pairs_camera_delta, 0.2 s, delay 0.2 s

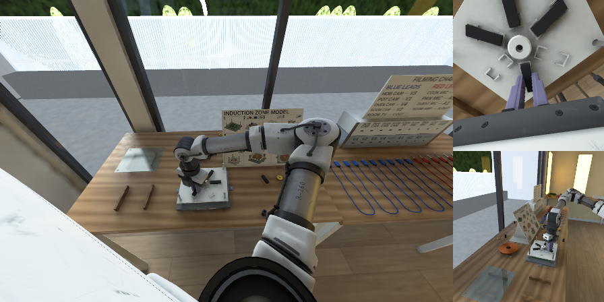R -127 159 637, 1 74 67, 89 30 -34, 14. Base. Camera 629, 0 -73 -68

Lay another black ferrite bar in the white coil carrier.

position x=-1 y=+5 z=+5 grip=-14
